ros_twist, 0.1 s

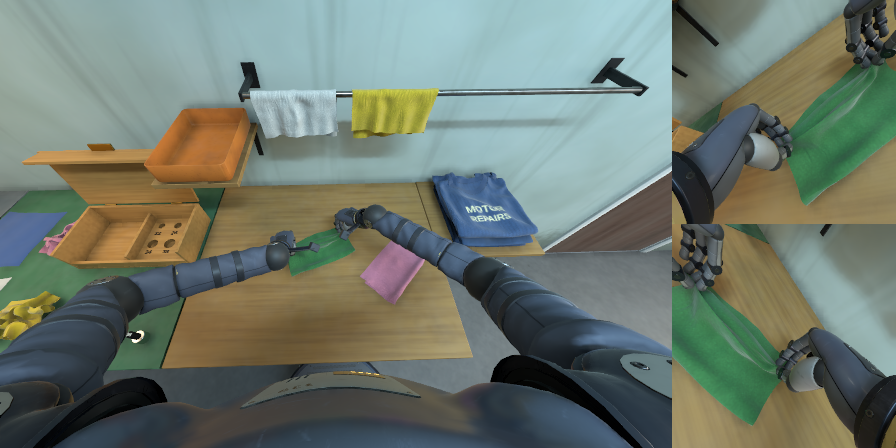R 590 -51 847, 2 7 -100, 80 60 6, 0, tips 15 45 122, 21 59 126, 5 56 124, -12 53 122, -28 55 109. L 516 131 848, 7 -3 -100, -99 -14 -6, 0, tips 16 -43 122, 21 -57 125, 4 -57 124, -13 -54 122, -28 -56 109. Base. Head -3 54. Camera 123 -3 1554, 58 -3 -81, -5 -100 0

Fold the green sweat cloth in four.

right_twist: {linear: {x: 0.028, y: 0.012, z: -0.075}, angular: {x: -0.03, y: 0.08, z: 0.01}}
right_gripper: {position: 0.000}
right_thumb: {thumb_x: 0.000, thumb_y: 0.000, thumb_z: 0.000}
right_index: {index_x: 0.000, index_y: 0.000, index_z: 0.000}
right_middle: {middle_x: 0.000, middle_y: 0.000, middle_z: 0.000}
right_ring: {ring_x: 0.000, ring_y: 0.000, ring_z: 0.000}
right_little: {little_x: 0.000, little_y: 0.000, little_z: 0.000}
left_twist: {linear: {x: 0.034, y: 0.011, z: -0.075}, angular: {x: -0.05, y: 0.07, z: 0.00}}
left_gripper: {position: 0.000}
left_thumb: {thumb_x: 0.000, thumb_y: 0.000, thumb_z: 0.000}
left_index: {index_x: 0.000, index_y: 0.000, index_z: 0.000}
left_middle: {middle_x: 0.000, middle_y: 0.000, middle_z: 0.000}
left_ring: {ring_x: 0.000, ring_y: 0.000, ring_z: 0.000}
left_little: {little_x: 0.000, little_y: 0.000, little_z: 0.000}
cmd_vel: {linear: {x: 0.000, y: 0.000}, angular: {z: 0.00}}
head: {pan: 0.00, tilt: 0.00}
